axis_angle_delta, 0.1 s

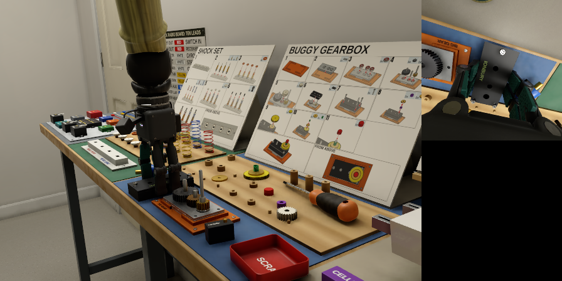R 755 62 17, 0 1 -100, 33 94 1, 57. Camera 213 -556 291, 73 64 -24, 65 -76 -6

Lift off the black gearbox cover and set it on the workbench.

position: 0.0 0.0 0.0; gripper: 6.8
